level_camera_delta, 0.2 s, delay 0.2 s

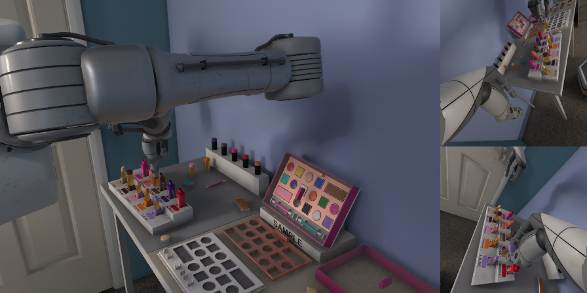R -185 462 931, 0 100 1, -17 -1 98, 6, tips 16 34 134, 17 64 135, 7 48 68, -11 46 60. L -410 452 1264, 0 100 0, -98 0 20, 14, tips 15 -29 135, 17 -73 135, 7 -47 80, -11 -43 71. Camera 614, -1 39 92, 100 3 0

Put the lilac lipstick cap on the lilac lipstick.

R496518492499498500494t501516495i503485494m500500500r500500500 L500500500t500500500i499500499m500500500r500500500
